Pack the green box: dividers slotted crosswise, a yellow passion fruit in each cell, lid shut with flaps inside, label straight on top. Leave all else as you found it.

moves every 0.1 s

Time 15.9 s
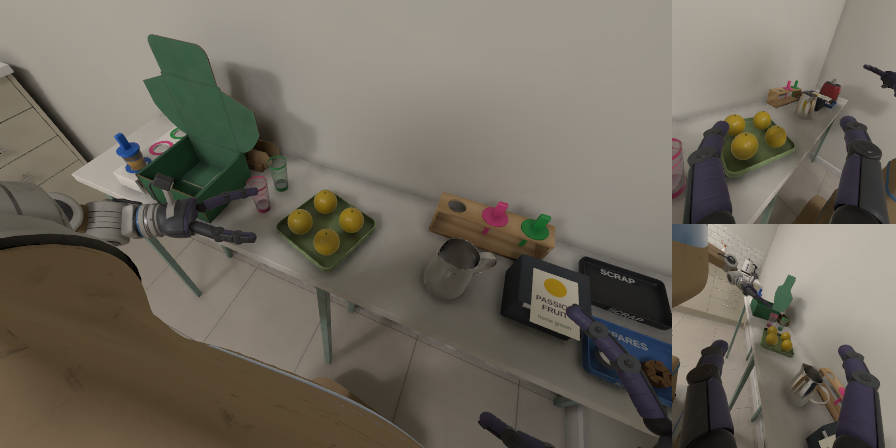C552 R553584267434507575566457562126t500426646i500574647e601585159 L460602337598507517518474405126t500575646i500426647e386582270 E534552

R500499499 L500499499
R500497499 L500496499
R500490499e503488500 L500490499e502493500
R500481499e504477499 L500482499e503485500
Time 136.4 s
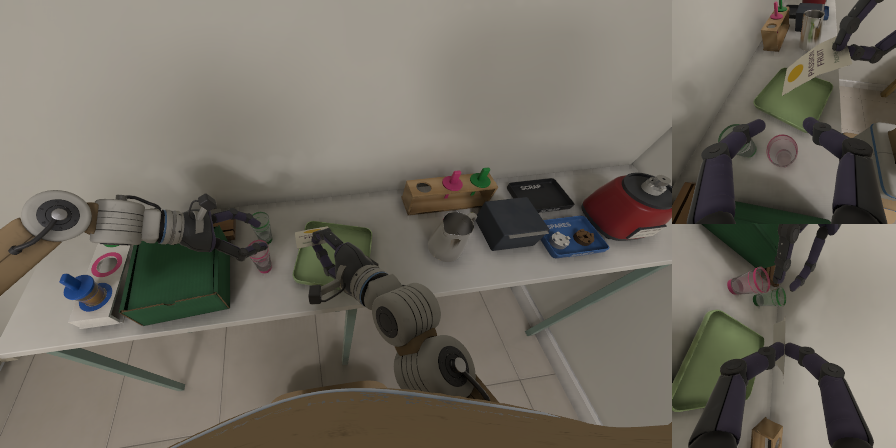C554 R491620325446543572491412546000t500494645i500506646e558606226 L458627336575559530537500407044t500530646i500470647e386578265 E492554

hold
hold
hold
B500501500
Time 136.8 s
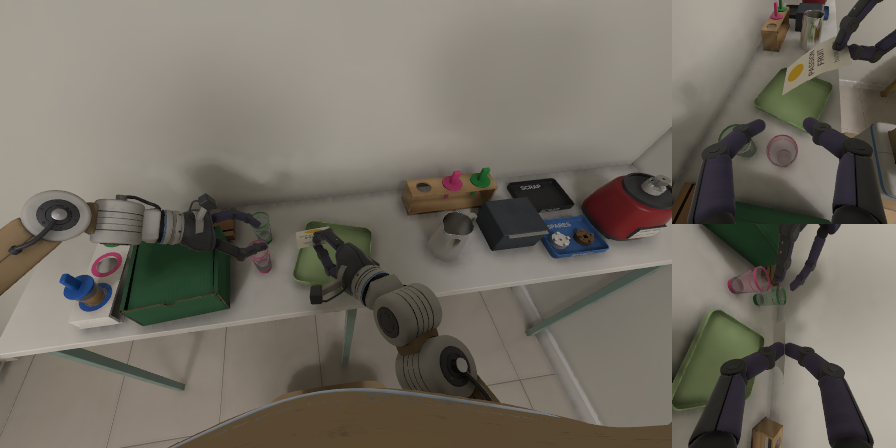C554 R491620325446543572491412546000t500494645i500506646e559606226 L458627336575559530537500407044t500530646i500470647e386578265 E492554

B500506500
B500516500
R500499499 B500527500
B501537500
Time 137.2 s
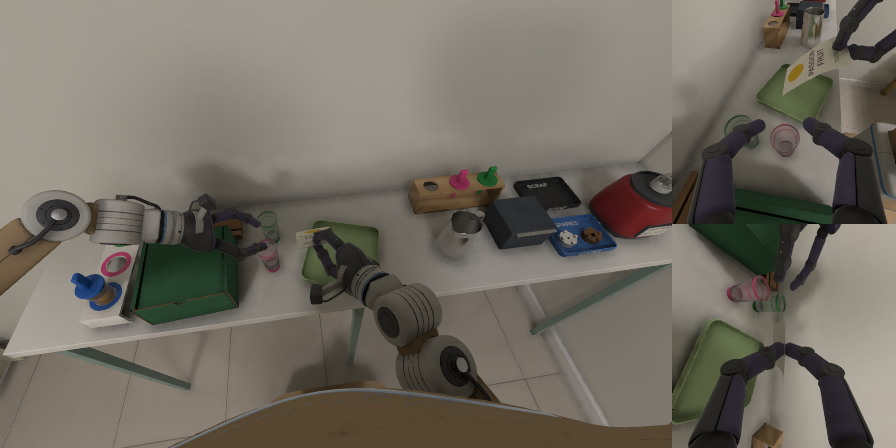C554 R491620325446543572491412546000t500494645i500506646e559606226 L458627336575559530537500407044t500530646i500470647e387578265 E492554

B501546500
B501553500
B501558501
B501562501
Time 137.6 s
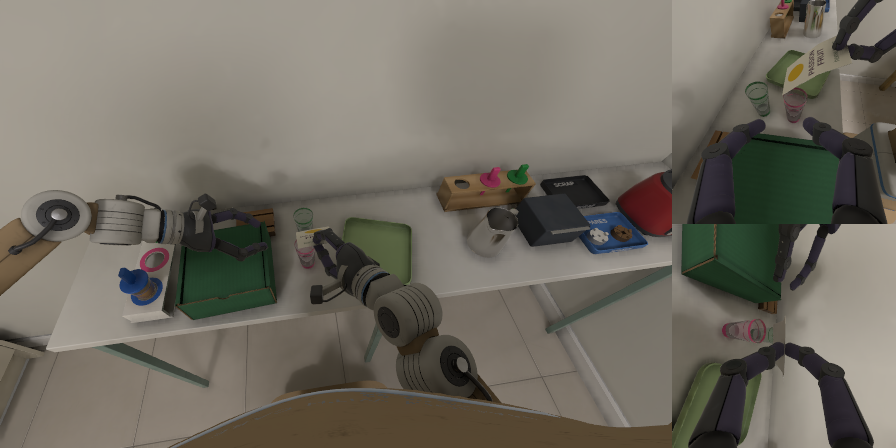C554 R491620325446543572491412546000t500494645i500506646e562606227 L458627336575559530537500407044t500530646i500470647e389578265 E492554

Rt500507496i500490496 B500565501
B500565500
B501564500
B501560500
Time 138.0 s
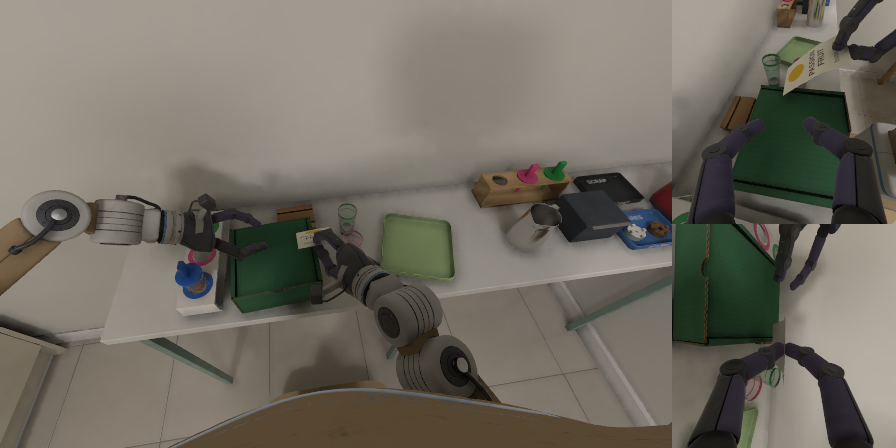C554 R492620325446543572490412546000t500494645i500506646e563606227 L458627336575559530537500407044t500530646i500470647e390578266 E492554

B501554501
B501549501
B501541500
B500531500
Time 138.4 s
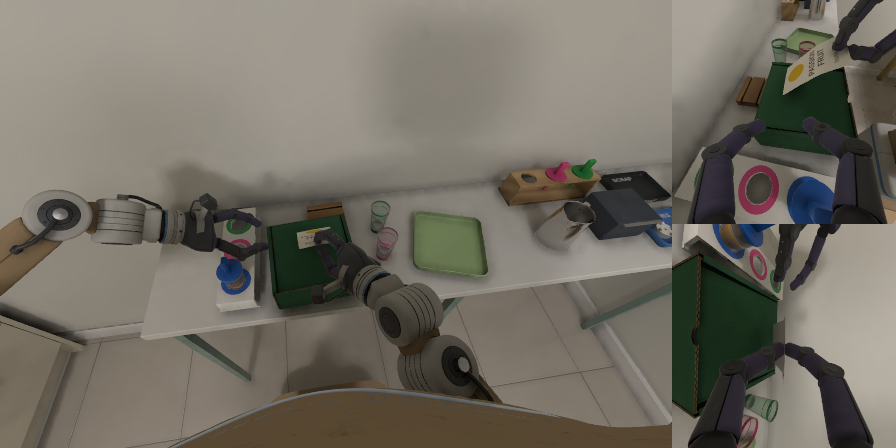C554 R492620325447544572490412546000t500494645i500506646e562606227 L459627336575559530537500407044t500530646i500470647e389578265 E492554

B500520500
B500510500
hold
hold
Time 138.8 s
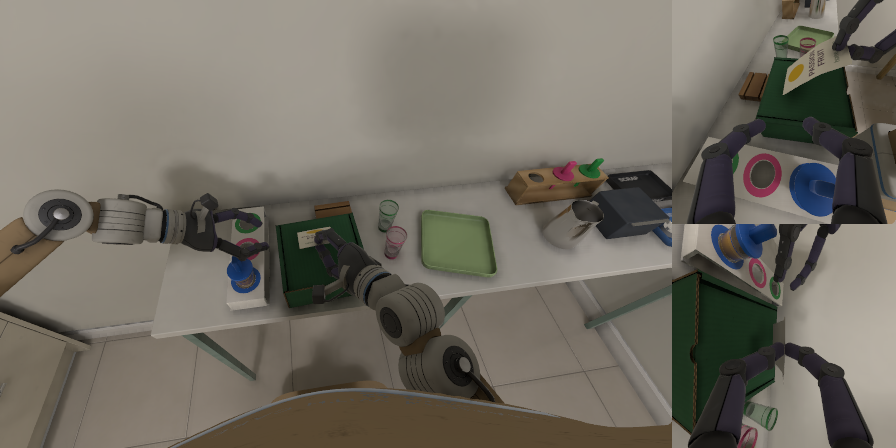C554 R492620325446543572491412546000t500494645i500506646e560606226 L459627336575559530537500407044t500530646i500470647e387578265 E492554

hold
hold
hold
hold
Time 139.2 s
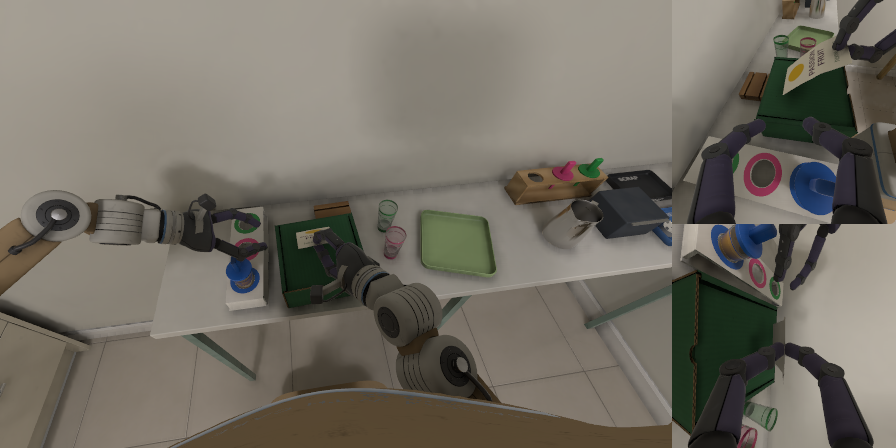C554 R491620325446543572491412546000t500494645i500506646e559606226 L458627336575559530537500407044t500530646i500470647e386578265 E492554

hold
R503504505 Lt500496500i500504500
R504510510 Lt500495500i500505500
R505513510499500500500 Lt500495500i500505500
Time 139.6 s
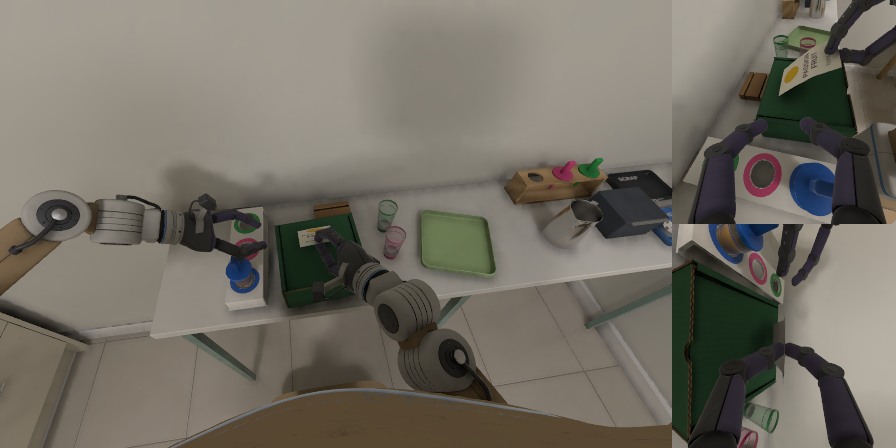C554 R492623328446544572490412546000t500494645i500506646e560607228 L458627336575559530537500407036t500526646i500474647e386578265 E492554

R504514505498500500500 L503499500500501501500t500498500
R503513499495500499500 L518499501501505506500t500495499i500508498
R503513495493500498500 L535499503502508511500t500497499i500504499
R503513494492500498500 L544501506501506510500t500494499i500509498
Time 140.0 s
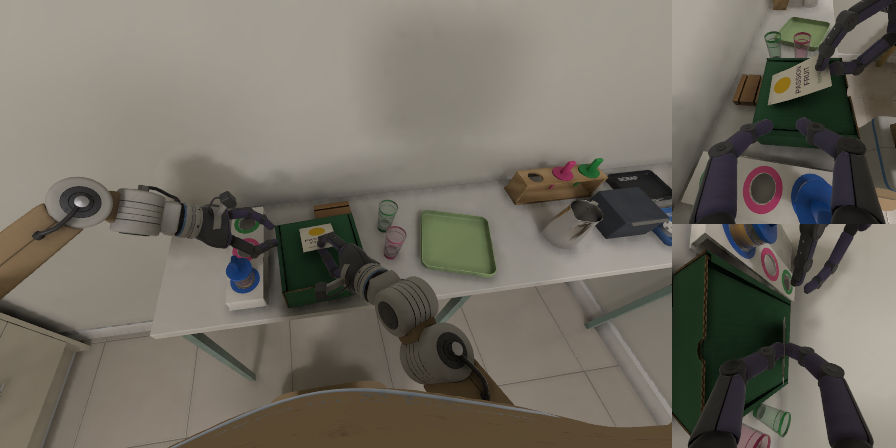C554 R493629328447550569489416552000t500494645i500506646e561607230 L467627337571565526530504405026t500522645i500480646e391577270 E492554

R503513495491500498500 L543505507t500501501i500498501
R501513495491500498500 L542509508
R500512496492500498500 L540512507
R501508497494500499500 L533515506501500500500
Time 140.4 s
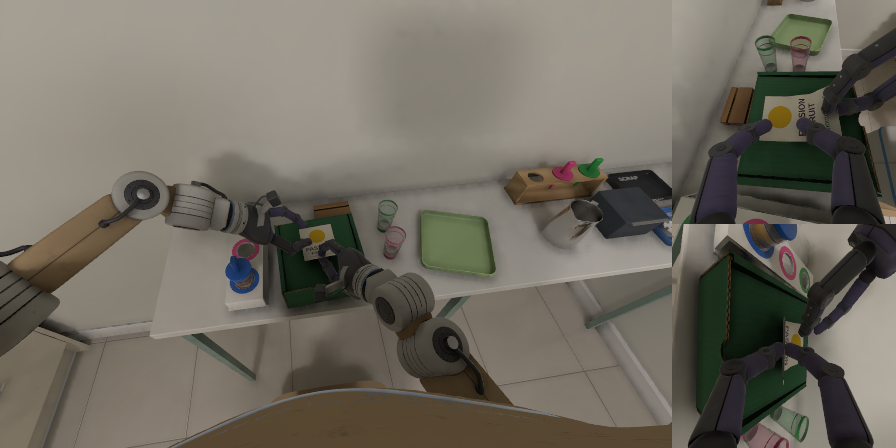C554 R493635326449559563487423562000t500494645i500506646e559607232 L483632341570567525529504404028t500523646i500478646e404578278 E492554

L523516503
L512514501i500499500
L505511500
L501508499
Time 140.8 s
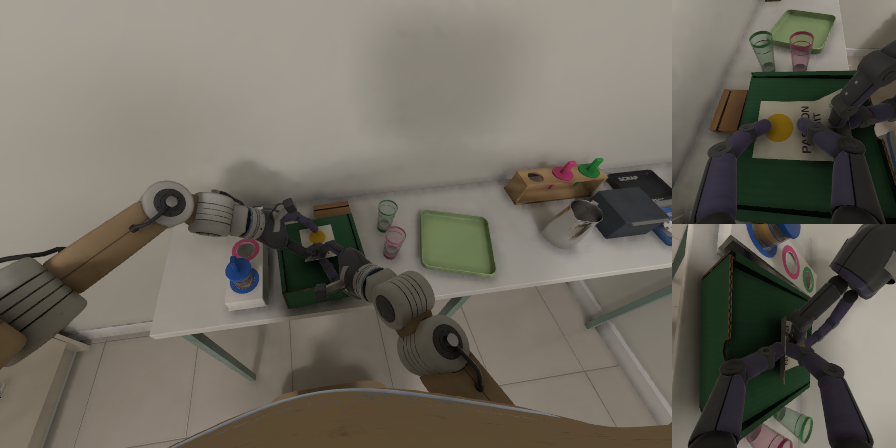C554 R493635326449560562487424563000t500494645i500506646e559607232 L488638342570566525529505405029t500523646i500477646e410580279 E492554

L501505499500500500500
L500504498
Lt500501500
hold
hold
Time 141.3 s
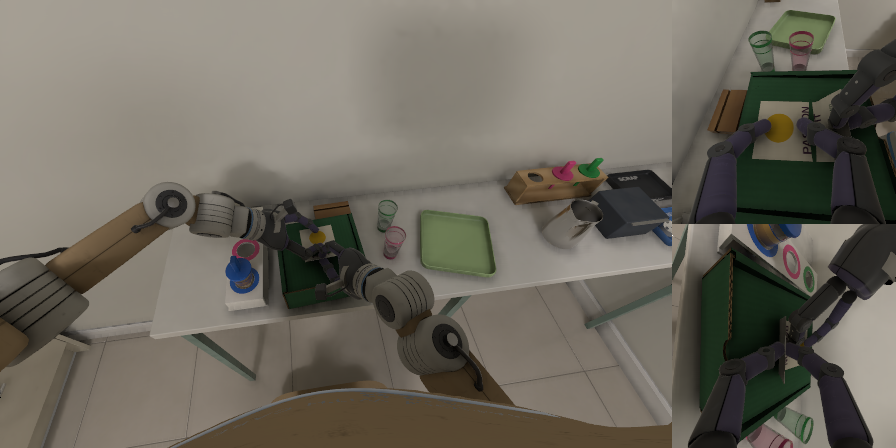C554 R493636326449560562487424563000t500493645i500506646e559607232 L488639342571566525529504404029t500523646i500477646e411580279 E492554

R500497499t500507497i500493497
Rt500502499i500498499 L500504498
Rt500499500i500501500
R500498498t500497500i500503500 Lt500501501
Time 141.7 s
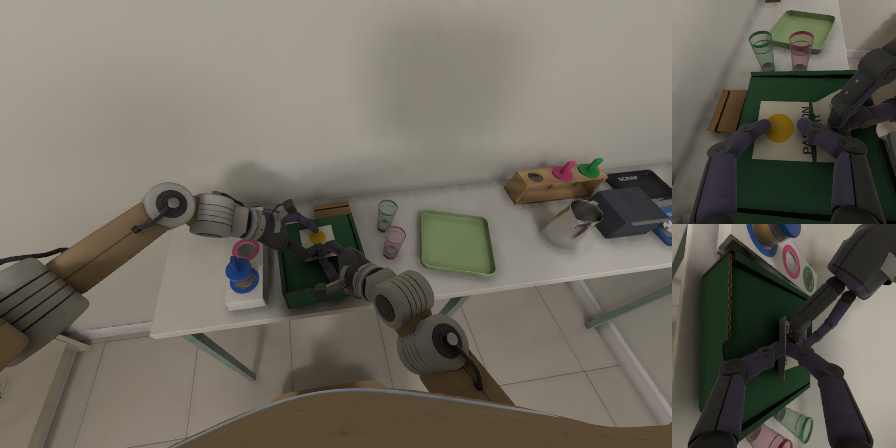C554 R493635327449560562487424563000t500492645i500507646e559607233 L488639342571566525529505404029t500523645i500477646e411580279 E492554

R501498496t500495500i500505500 Li500500501
R501498493t500492500i500507500
R502498491t500493500i500506500
R502497489t500496499 Li500499501
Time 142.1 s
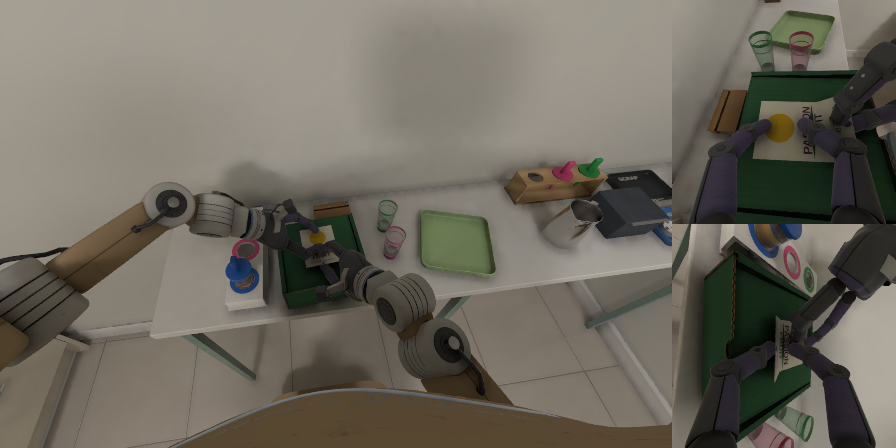C554 R494635325449560562487423563014t500482647i500513646e559607231 L488638342571566524529504404029t500524646i500478646e411580279 E492554

R502497488
R502498489t500501499
Lt500496500
R501498495t500503498 Lt500495500i500497501
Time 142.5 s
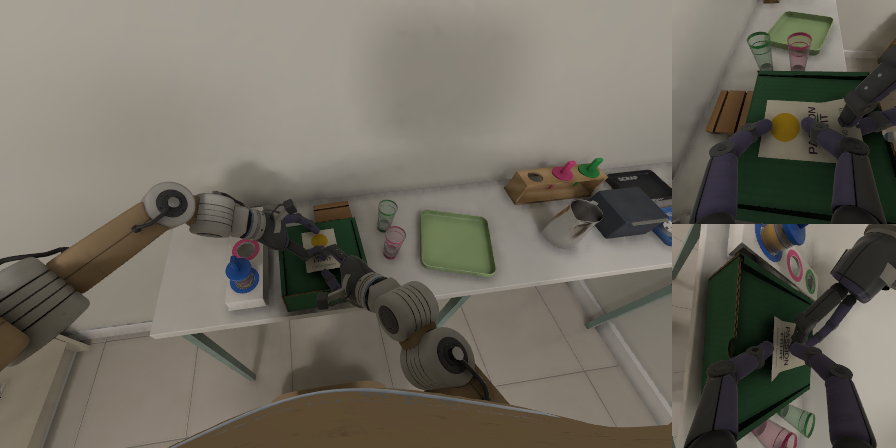C554 R494635323449559562487423563018t500480647i500515646e560607229 L488638341571566524529504404033t500528647i500479647e411580279 E492554

Rt500503498 Lt500494499
Rt500504498 Lt500493499
Lt500492499i500496500
R501498496t500504499 Lt500491499
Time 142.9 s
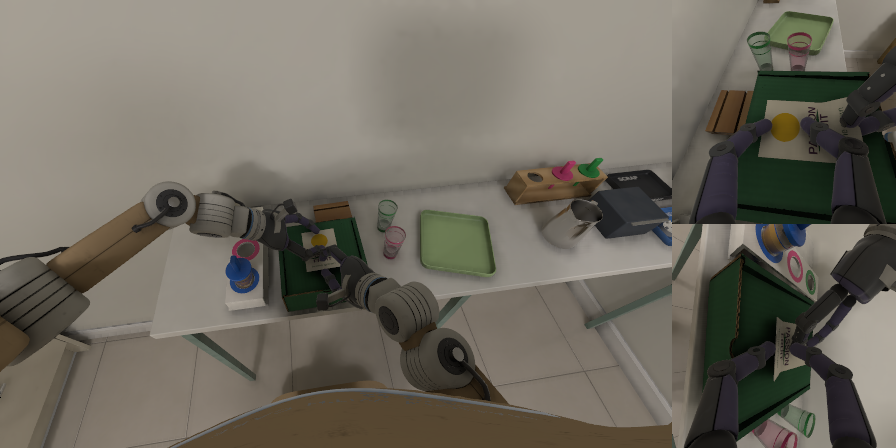C554 R494635322449559562487423563016t500482646i500515646e560607229 L488638342571566524529504404033t500527647i500478647e411580279 E492554

R502498495 Lt500491498
Lt500491498
Lt500491498
hold
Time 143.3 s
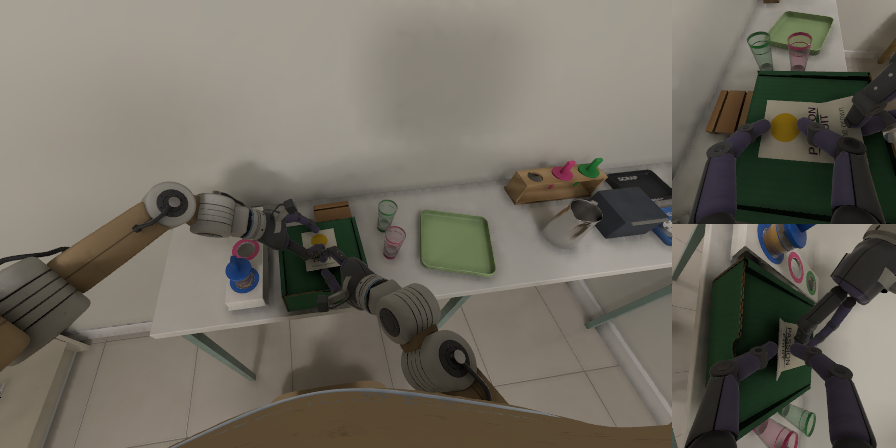C554 R494635321449559562487423563013t500485645i500515646e560607228 L488638342571566524529504404030t500523646i500476646e411580279 E492554

Rt500500501
Rt500499501 L498504501t500495499
Lt500496499i500499501
R500499499 Li500499501
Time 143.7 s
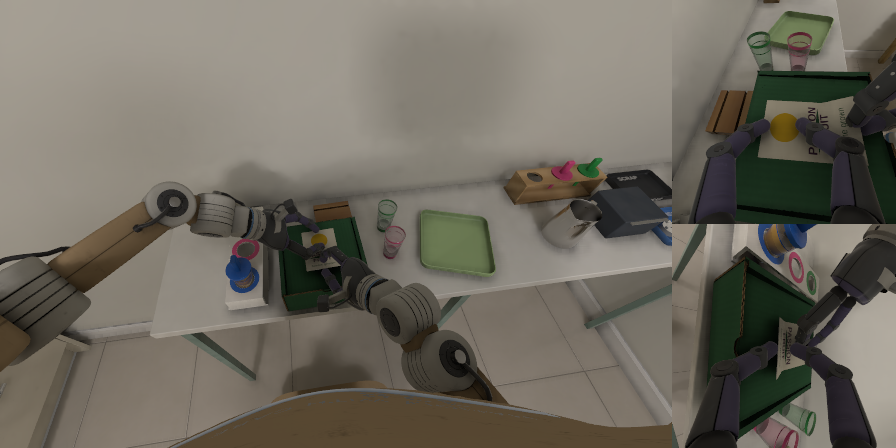C554 R494635322449560562487424563013t500485646i500515646e560607228 L488639342571566524529504404029t500522646i500476646e411580280 E492554

Li500499501
R501499496 Lt500497500i500499501
R502498492
R503498488
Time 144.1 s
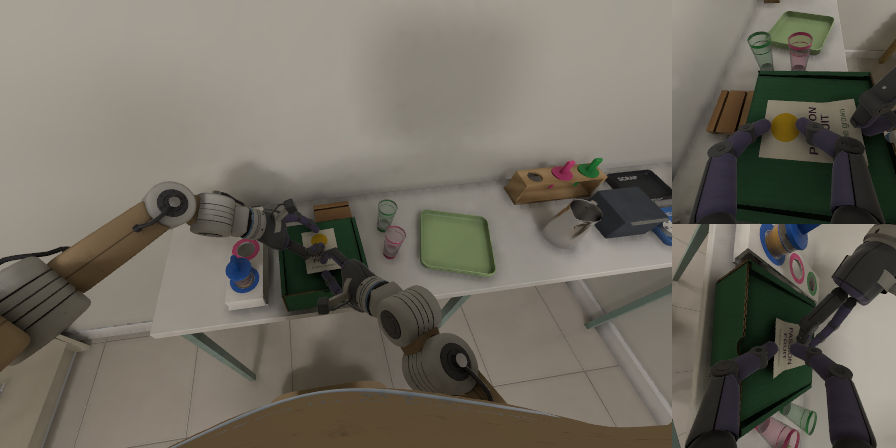C554 R494635320449560562487424563013t500485646i500515646e561606227 L488638342571566524529504404028t500522646i500477647e411580280 E492554

R503497487 Lt500498499
R510493488500499501500 L500501497501501501500
R522486492499498502500 L503495493501502501500
R535480497498497504500 L506492487500503501500t500499500i500499500
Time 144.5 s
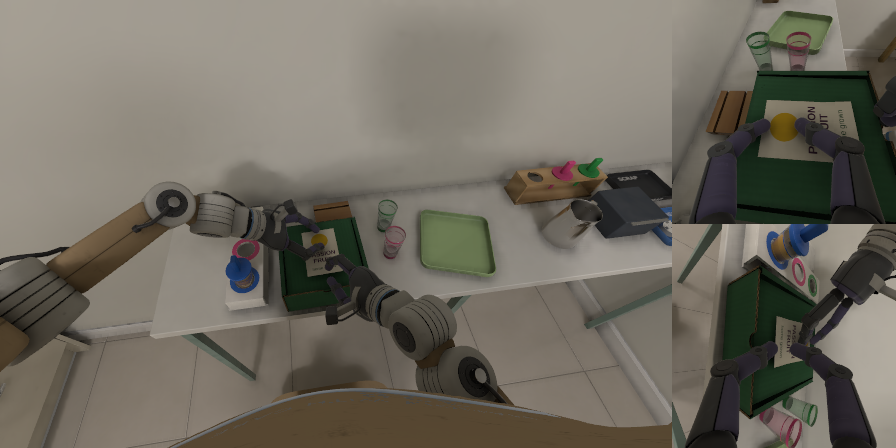C554 R499632316447559561487424563013t500485646i500515646e566606223 L489638341571566524528505404028t500520645i500476647e411580279 E492554

R543476501497496505500 L507494482t500502501i500501500
R549476505496495505500 L505500482t500503501
R551478509496494504500 L502507488i500501499
R550480512495494504500 L500508495
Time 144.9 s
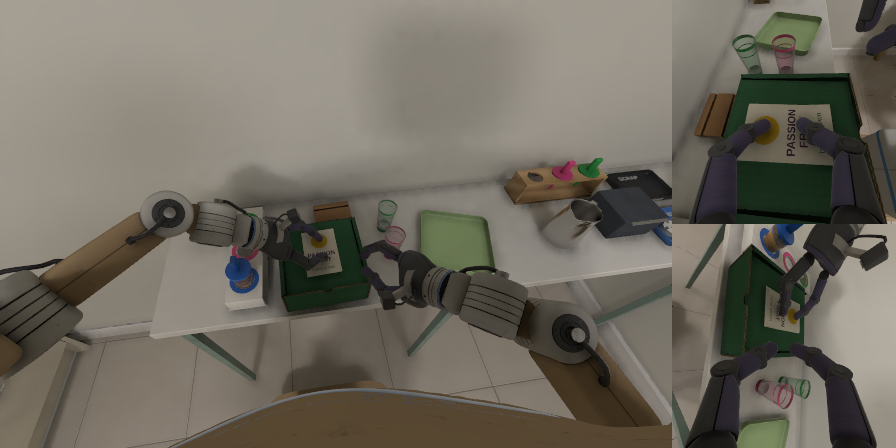C554 R517623317440558555488425566013t500485646i500515646e594604238 L490638335571567523526505404029t500523646i500477647e408583276 E492554

R547480513495494504500 L500505498t500501500
R540482511496495504500 L500500497
R532485509497496503500 L500494495
R520490505498498502500 L501492490t500502501e493499498
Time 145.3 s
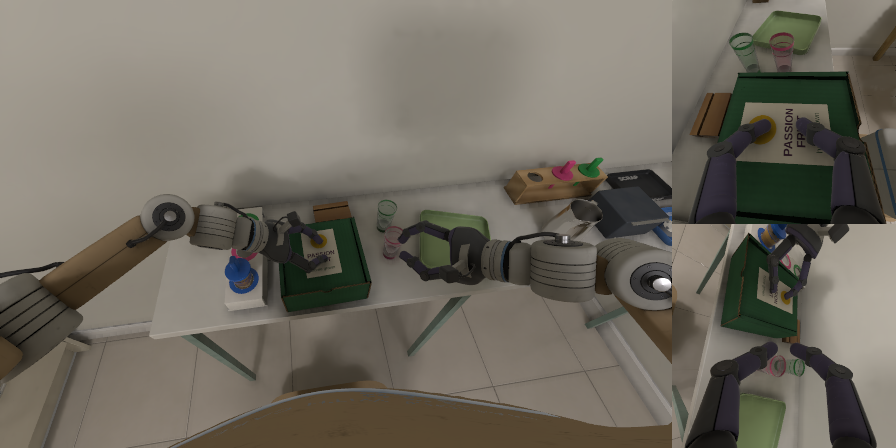C554 R534616322434558548488429569013t500485646i500515646e615591249 L490638334571567522526504404029t500523646i500477646e408583275 E492554

R509494502 L502494484
L501501484
L500507490
L500507496
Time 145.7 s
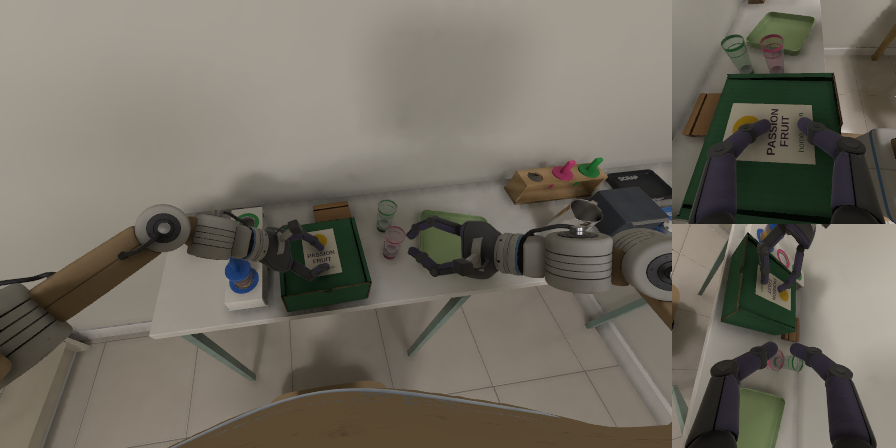C554 R536615323433558547488429569013t500485646i500515646e617589250 L491638329571567523526505404030t500524646i500477646e405585273 E492554

L500504498
R499499499 L499496498
L497484498
L488473497500499501500
